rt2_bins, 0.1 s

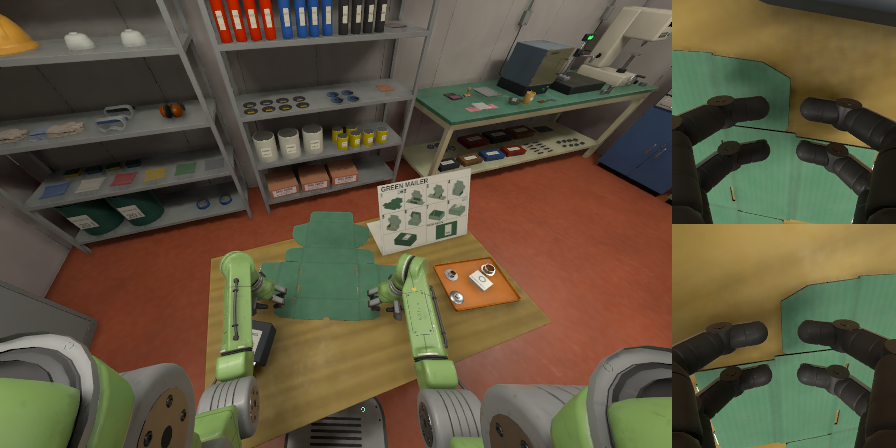R 413 -152 36, 0 17 -99, 1 99 17, 20, tips 18 -18 131, 18 17 131, -18 17 131, -18 -17 131. L 414 232 35, 0 -18 -98, 0 98 -18, 20, tips 18 18 131, 18 -18 130, -18 -18 130, -18 18 131. Base. Camera 109 2 818, 65 1 -76, 2 -100 0

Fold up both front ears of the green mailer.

0 128 128 126 129 128 128 215 128 128 128 128 128 128 128 128 128 128 128 128 128 128 126 128 128 128 215 128 128 128 128 128 128 128 128 128 128 128 128 128 128 128
